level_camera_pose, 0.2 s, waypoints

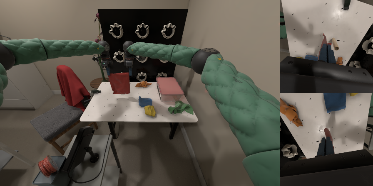R -77 382 783, 0 100 0, 0 0 -100, 2. L -262 381 783, 1 100 0, 0 0 100, 2. Base. Head 2 36. Camera 637, 0 60 80, 100 0 0
R481596446500600500500500400002 L435595446501600500500500600002 B500500500 E500500

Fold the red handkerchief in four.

R481595446500600500500500400000 L434595446501600500500500600003
